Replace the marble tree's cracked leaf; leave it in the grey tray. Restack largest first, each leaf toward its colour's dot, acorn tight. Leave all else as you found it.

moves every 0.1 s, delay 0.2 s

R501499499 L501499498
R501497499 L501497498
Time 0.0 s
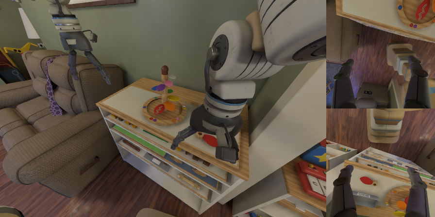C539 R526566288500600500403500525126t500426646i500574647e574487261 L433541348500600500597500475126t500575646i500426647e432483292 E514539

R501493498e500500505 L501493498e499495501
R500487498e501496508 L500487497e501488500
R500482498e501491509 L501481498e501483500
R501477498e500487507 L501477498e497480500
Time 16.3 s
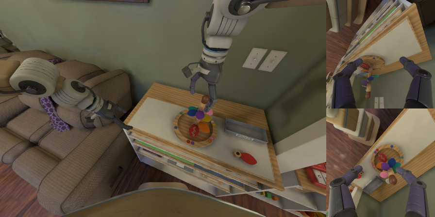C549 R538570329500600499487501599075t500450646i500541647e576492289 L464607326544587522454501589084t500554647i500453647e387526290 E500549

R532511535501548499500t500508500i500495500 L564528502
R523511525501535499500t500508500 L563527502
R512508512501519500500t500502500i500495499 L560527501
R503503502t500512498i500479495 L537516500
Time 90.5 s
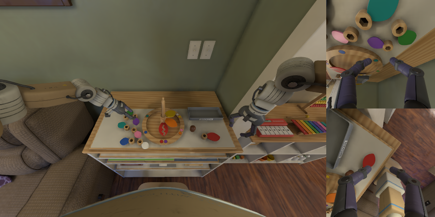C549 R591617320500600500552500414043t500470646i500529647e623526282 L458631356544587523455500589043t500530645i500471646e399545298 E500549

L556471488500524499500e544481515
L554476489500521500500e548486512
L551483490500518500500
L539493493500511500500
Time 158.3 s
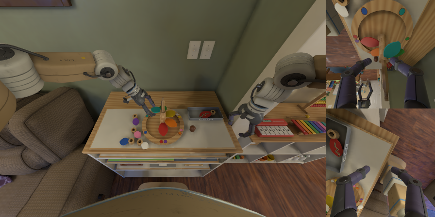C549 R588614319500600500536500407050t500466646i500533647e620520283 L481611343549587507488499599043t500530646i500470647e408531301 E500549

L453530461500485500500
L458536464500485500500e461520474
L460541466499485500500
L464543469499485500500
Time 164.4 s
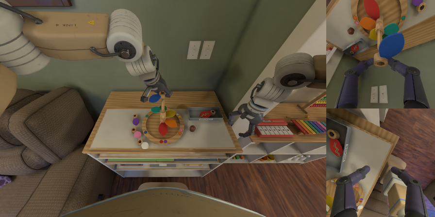C549 R588614319500600500536500407050t500466646i500533647e620521283 L499585349524587544413500549025t500521645i500480646e432515302 E500549

L499517498
L499521499
L499530498
L499537498
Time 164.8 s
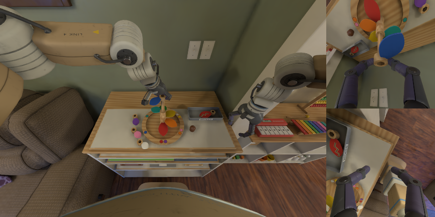C549 R588614319500600500536500407050t500466646i500533647e620521283 L499592349525587543413501549025t500521645i500480646e432519303 E500549

L499538498
L498533499
L498523499
L498512498t500488496i500517494
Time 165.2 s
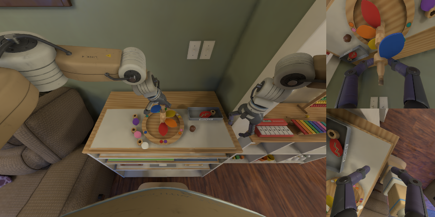C549 R588614319500600500536500407050t500466646i500533647e620521283 L500607349525587543413501549025t500521645i500480646e433530305 E500549

L499504498t500496499i500506499
Lt500501500i500499500
L499499499t500503500i500497500
Lt500505500i500495500
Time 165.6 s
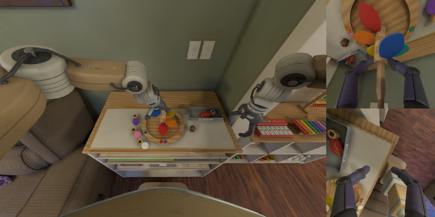C549 R588614319500600500536500407050t500466646i500533647e620521283 L499613349525587543413501549027t500522645i500479646e433532305 E500549

Lt500507500i500493500
hold
Lt500503500
L498496498
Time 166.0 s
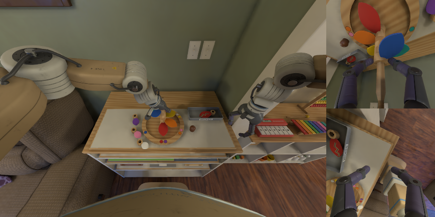C549 R588614319500600500536500407050t500466646i500533647e620521283 L499613349525587543413501549039t500528646i500473647e433532305 E500549

L497490496
L493483492e495487499
L487476485e488481498
L477476484500499500500
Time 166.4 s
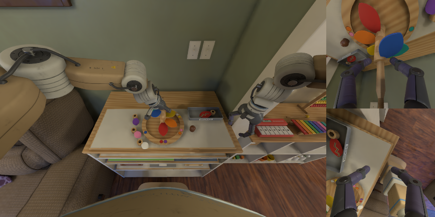C549 R588614319500600500536500407050t500466646i500533647e620521283 L499610348525587543413501549043t500530646i500471647e431529305 E500549

L464485492500497500500
L452494504500496501500
L444502516500494501500
L441508522500493500500
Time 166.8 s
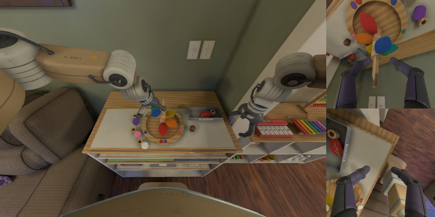C549 R588614319500600500536500407050t500466646i500533647e620520283 L485603345523587544411500546043t500530646i500471647e418525303 E500549

L444516522500493500500e464511491
L452526518500493500500
L464539514500493500500
L471550511501493500500
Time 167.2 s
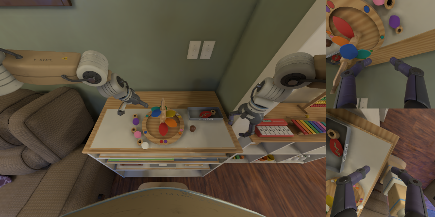C549 R588614319500600500536500407050t500466646i500533647e620520283 L464608353519587546407500538043t500530646i500471647e403529300 E500549

L476556509501494500500
L482553508501495500500e504534500
L488543507501496500500e508526501
L494529505501497500500
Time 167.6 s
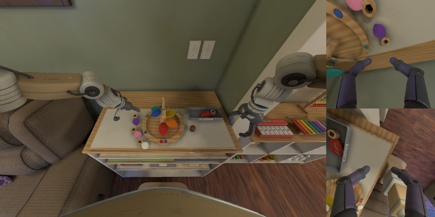C549 R588614319500600500536500407050t500466646i500533647e620520283 L452630359515587547404500529043t500530646i500471647e401543299 E500549

L498515502
L500504500
hold
hold
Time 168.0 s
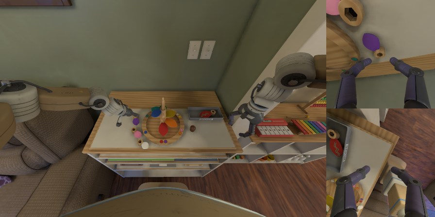C549 R588614319500600500536500407050t500466646i500533647e620520283 L450641361513587548403500525043t500530646i500471647e403549299 E500549

L500499499
hold
L501504502
L502510506
L503515507
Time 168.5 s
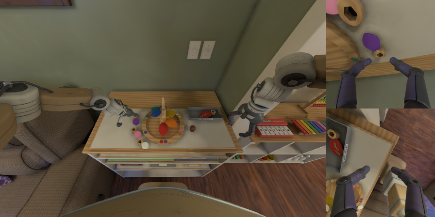C549 R588614319500600500536500407050t500466646i500533647e620520283 L450643362513587548403500525043t500530646i500471647e404549299 E500549

L502517505t500497500i500503500
L501514502t500489500i500512500
L500507500
L499502499t500495500i500505500
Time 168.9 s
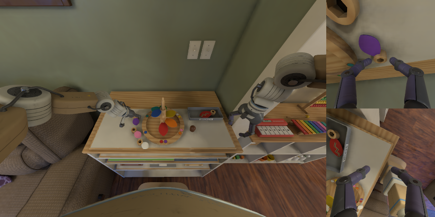C549 R588614319500600500536500407050t500466646i500533647e620520283 L451649364513587548403500525036t500526646i500474647e408555300 E500549

Lt500496499i500508498
Lt500490496i500517493
Lt500485494i500524490
hold
Lt500484494i500524490
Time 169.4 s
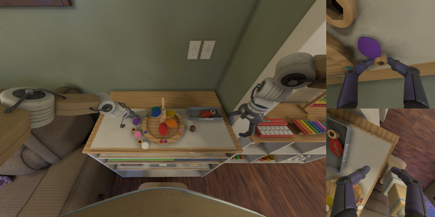C549 R588614319500600500536500407050t500466646i500533647e620520283 L451650364513587548403500525025t500521645i500479646e408555300 E500549

hold
L500498499
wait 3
L500490499
L502480498500501500500
L508465496500502500500
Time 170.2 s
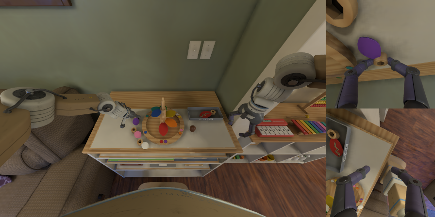C549 R588614319500600500536500407050t500466646i500533647e620520283 L451649364513586549403500525025t500521645i500479646e408555300 E500549

L514453493500503500500e499469505
L523444491500504500500
L529441489499505500500
L532438489499506500500
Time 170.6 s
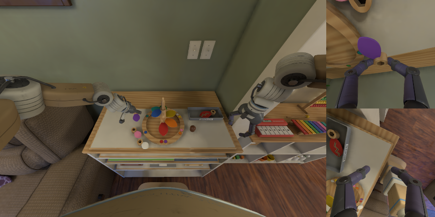C549 R588614319500600500536500407050t500466646i500533647e620520283 L458631362515586548404500529025t500521645i500479646e407543301 E500549

L532438488499506500500
L532439488500506500500
L534442487500506500500e525463501
L540447486499506500500
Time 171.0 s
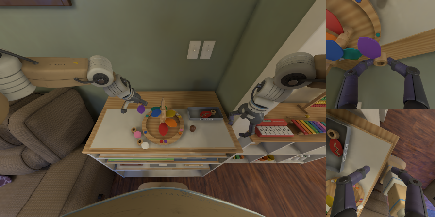C549 R588614319500600500536500407050t500466646i500533647e620520283 L471605358519586547407500538025t500521645i500479646e411528302 E500549

L545454484499506501500
L548463483500506500500
L545473484500505500500
L531487488500503500500
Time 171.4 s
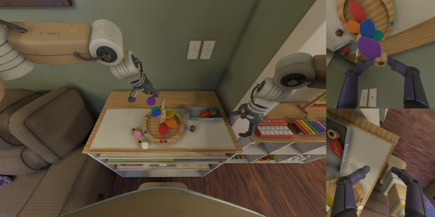C549 R588614319500600500536500407050t500466646i500533647e620520283 L490586352523587545411500546025t500521645i500479646e425515302 E500549

L515499493
L505503496500501499500
L500503498
hold
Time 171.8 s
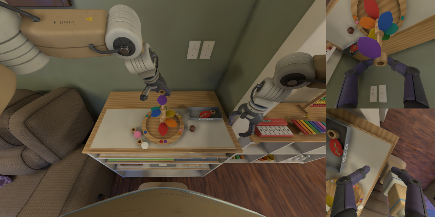C549 R588614319500600500536500407050t500466646i500533647e620520283 L499584349524587544412500548025t500521645i500479646e432514302 E500549

hold
hold
L500501498
L500504498501499500500
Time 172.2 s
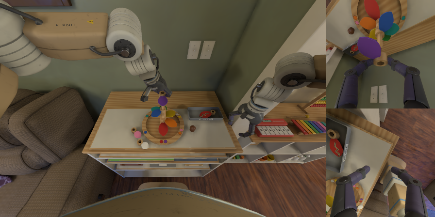C549 R588614319500600500536500407050t500466646i500533647e620520283 L499584349524587544413500548025t500521645i500479646e432515302 E500549

L499510499
L499516499
L499523498500499500500
L498527499
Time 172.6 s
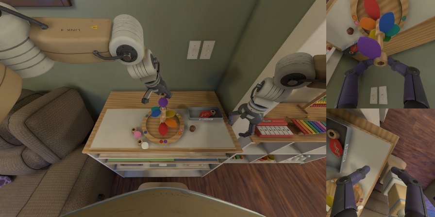C549 R588614319500600500536500407050t500466646i500533647e620520283 L500589349524586544412500548025t500521645i500479646e433517303 E500549

L499532499
L499534498e504521504
L499525498e503513502
L499515498t500488496i500518494e502508501
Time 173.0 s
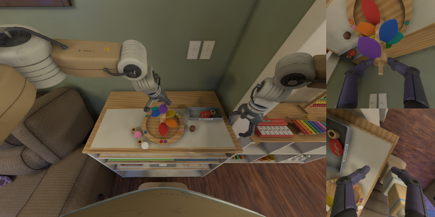C549 R588614319500600500536500407050t500466646i500533647e620520283 L500602349523586545412500547025t500521645i500480646e434525304 E500549

L499506498t500496499i500506499e501506501
Lt500501500i500499500
Lt500503500i500497500
L499499499t500505500i500495500
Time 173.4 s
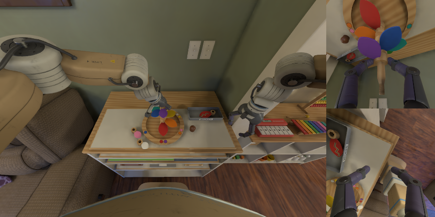C549 R588614319500600500536500407050t500466646i500533647e620521283 L500607349523586545412500547027t500522646i500478647e434528305 E500549

Lt500507500i500492500
Li500494500
Lt500503500
hold
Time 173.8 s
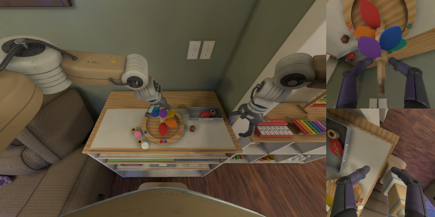C549 R588614319500600500536500407050t500466646i500533647e620521283 L500607349523586545412500547041t500529646i500472647e434528305 E500549

hold
L497491496
L494483492500501500500
L487477484500503500500
L477478478500507500500
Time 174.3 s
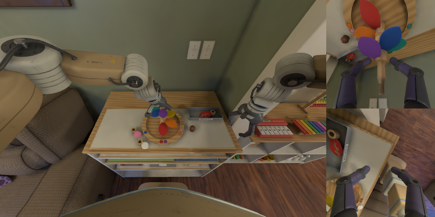C549 R588614319500600500536500407050t500466646i500533647e620521283 L499605348524586545412500547043t500530646i500470647e432526304 E500549

L462492480500517500500
L449511487500528500500
L443528493499536500500
L445539498499540500500
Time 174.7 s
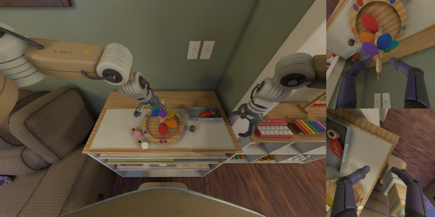C549 R588614319500600500536500407050t500466646i500533647e619521283 L488600341531586540422499562043t500530646i500470647e410525302 E500549

L450546500500541500500e463526485
L453549500500542500500e484523494
L455549500500541500500e504521503
L459548499500538500500e520520510
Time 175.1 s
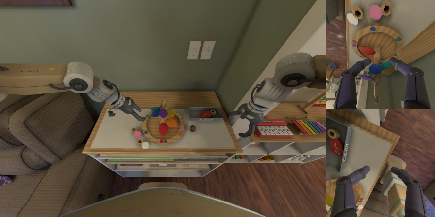C549 R588613319500600500536500407050t500466646i500533647e621520283 L466617340547587516469500595043t500530646i500470647e394535295 E500549

L470541498501530500500
L482532498501521500500
L492518498501511500500
L498508498
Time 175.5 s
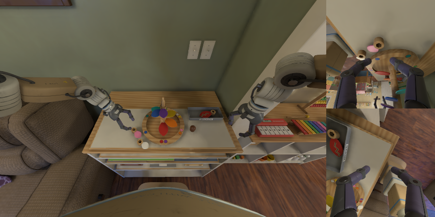C549 R588614319500600500536500407050t500466646i500533647e620520283 L451638339549586489521500598043t500530646i500470647e402544299 E500549

hold
hold
hold
L504506498
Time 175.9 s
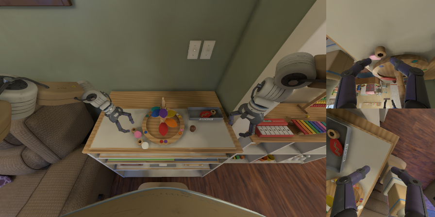C549 R588614319500600500536500407050t500466646i500533647e620520283 L450641339549586488524500597043t500530646i500470647e403545300 E500549

L509514497500501500500
L509519496
L505518497500501500500t500495500i500506500
L502513498t500489500i500512500
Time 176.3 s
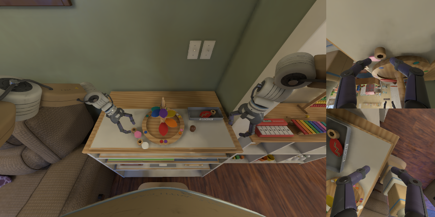C549 R588614319500600500536500407050t500466646i500533647e620520283 L453645338549586487525500597043t500530646i500470647e407550300 E500549

L500506498t500489500i500512500
L500501498t500499500i500503499
Lt500495498i500510496
Lt500488495i500519492
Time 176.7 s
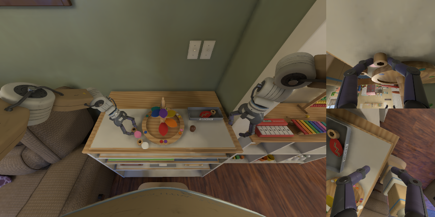C549 R588614319500600500536500407050t500466646i500533647e620520283 L453650338549586487525500597028t500522646i500478647e409553300 E500549

Lt500483494i500522491
L500497498t500484494
L500490498t500484494i500522492
L501480498
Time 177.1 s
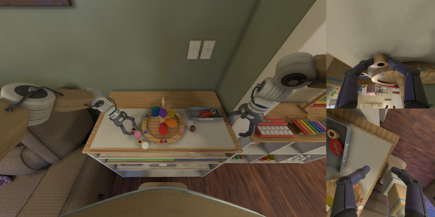C549 R588614319500600500536500407050t500466646i500533647e620520283 L454650338549586487525500597025t500521645i500480646e409553300 E500549

L507465495500498500500
L515452491500497500500
L523443488500495500500
L528440486500494500500
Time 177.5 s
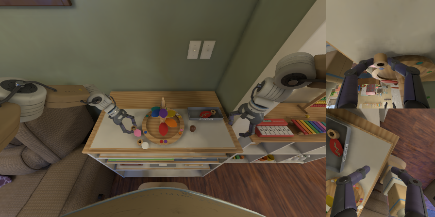C549 R588614319500600500536500407050t500466646i500533647e620520283 L456639337549586488523500597025t500521645i500479646e403543300 E500549

L531437487500494500500e495463497
L532439490499494500500
L536444500499494500500
L539449511499494500500
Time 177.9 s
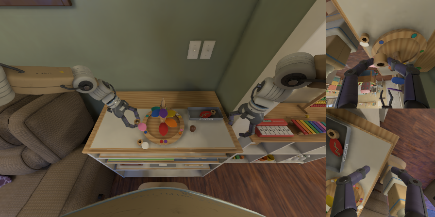C549 R588614319500600500536500407050t500466646i500533647e620521283 L468615333549587494515499599025t500521645i500479646e399528298 E500549

L542452522499494499500
L542456528500494499500
L541460528500494500500
L536467524500494500500
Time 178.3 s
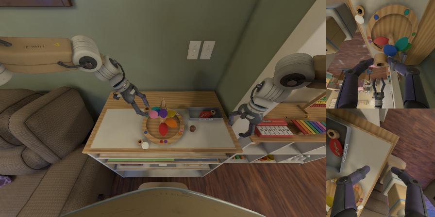C549 R588614319500600500536500407050t500466646i500533647e620521283 L485594339550587497505500600025t500521645i500480646e414519301 E500549

L524482516
L512496508501498499500
L503503502
L499503500
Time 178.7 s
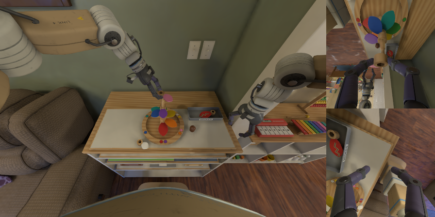C549 R588614319500600500536500407050t500466646i500533647e620521283 L498583349550587500499501600025t500521645i500480646e429516302 E500549

hold
hold
hold
hold
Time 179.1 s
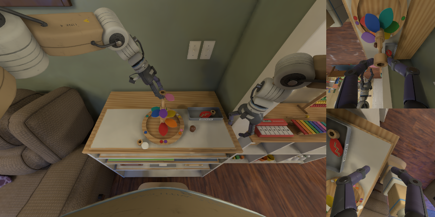C549 R588614319500600500536500407050t500466646i500533647e620521283 L499584350550587501498500600025t500521645i500480646e429516302 E500549

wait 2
L498499498
L497499497
hold
L498499498
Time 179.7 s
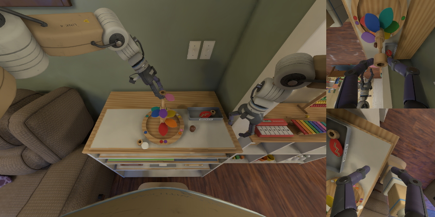C549 R588614319500600500536500407050t500466646i500533647e620521283 L499585349550587501498500600025t500521645i500480646e429516302 E500549

hold
hold
L499501498500499500500
L500503498500498499500
L500508498501497499500
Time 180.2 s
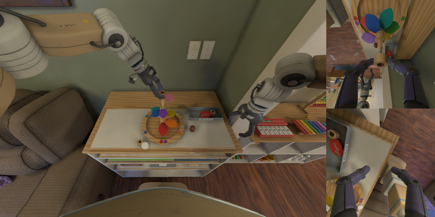C549 R588614319500600500536500407050t500466646i500533647e620521283 L499585349550587501498500600025t500521645i500480646e429517302 E500549

L499512497501497499500
L499517497
L499521498500500499500
L499524499
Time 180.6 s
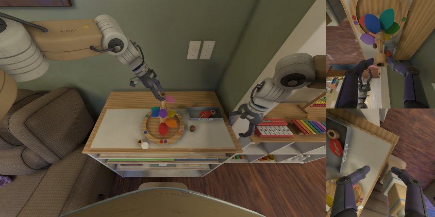C549 R588614319500600500536500407050t500466646i500533647e620521283 L499589349551586503494499600025t500521645i500480646e426520303 E500549

L498524498
L498519498
L499511498t500488496i500517494
L499505498t500496499i500506499
